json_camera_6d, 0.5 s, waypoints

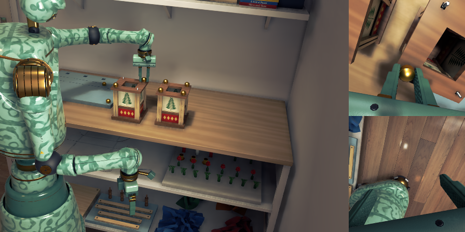R -178 340 1358, -6 88 47, 29 46 -84, 110. L -154 -188 1735, -6 88 46, -100 -4 -7, 25. Base. Camera 1625, 6 -88 -47
{"right": {"position": [-0.178, 0.340, 1.358], "rotation": [0.954, -0.086, 0.287, 0.294, 0.463, -0.836], "gripper": 0.110}, "left": {"position": [-0.154, -0.188, 1.735], "rotation": [0.041, 0.467, -0.883, -0.997, -0.036, -0.066], "gripper": 0.025}, "base": [0.000, 0.000, 0.000]}

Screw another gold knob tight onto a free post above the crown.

{"right": {"position": [-0.179, 0.340, 1.358], "rotation": [0.954, -0.086, 0.287, 0.294, 0.463, -0.836], "gripper": 0.110}, "left": {"position": [-0.154, -0.189, 1.734], "rotation": [-0.870, 0.188, -0.455, -0.489, -0.435, 0.756], "gripper": 0.017}, "base": [0.000, 0.000, -0.001]}
